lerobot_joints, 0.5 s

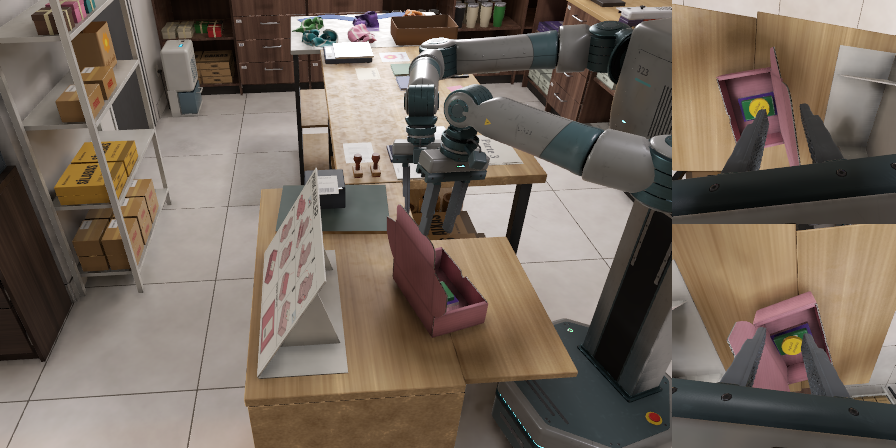R joints 81 34 -82 96 87 -79 0, 652 -113 187, 6 25 -97, -88 48 7, 49. L joints 95 20 -88 81 86 -90 -29, 717 77 277, 15 0 -99, 99 -1 15, 44. Torso joints 819. Base. Camera 1201 866 938, -26 -77 -58, -94 33 -1
{"right_j1.pos": 81.4, "right_j2.pos": 34.3, "right_j3.pos": -82.2, "right_j4.pos": 96.0, "right_j5.pos": 86.9, "right_j6.pos": -79.0, "right_j7.pos": -0.2, "right_grip.pos": 38, "left_j1.pos": 94.8, "left_j2.pos": 20.3, "left_j3.pos": -88.2, "left_j4.pos": 81.4, "left_j5.pos": 86.2, "left_j6.pos": -89.8, "left_j7.pos": -29.2, "left_grip.pos": 34, "t1.pos": 818.7, "forward.pos": 0.0, "left.pos": 0.0, "turn_left.pos": 0.0}

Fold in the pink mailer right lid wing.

{"right_j1.pos": 82.4, "right_j2.pos": 28.2, "right_j3.pos": -78.5, "right_j4.pos": 69.7, "right_j5.pos": 96.4, "right_j6.pos": -85.7, "right_j7.pos": -48.6, "right_grip.pos": 30, "left_j1.pos": 94.8, "left_j2.pos": 20.5, "left_j3.pos": -88.1, "left_j4.pos": 81.6, "left_j5.pos": 86.1, "left_j6.pos": -89.6, "left_j7.pos": -29.2, "left_grip.pos": 34, "t1.pos": 818.6, "forward.pos": 0.0, "left.pos": 0.2, "turn_left.pos": 0.0}
